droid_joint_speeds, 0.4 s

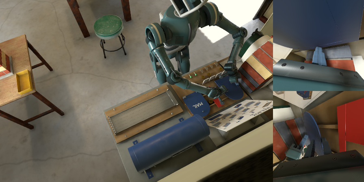R joints 66 1 -98 52 -52 35 20, 508 162 799, -1 78 -62, 0 -62 -78, 24. L joints 44 48 -70 103 22 -86 -78, 488 307 786, 42 40 -81, -71 71 -1, 0. Torso joints 392. Base. Camera 831 -635 2023, -47 13 -87, 42 90 -9

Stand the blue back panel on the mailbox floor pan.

[-0.31, 0.05, 0.50, -0.06, 0.25, 0.11, -0.63, 0.78, 0.01, 0.01, 0.01, 0.01, 0.01, -0.01, 0.00, 0.99, 0.000, 0.000, 0.000, 0.000]
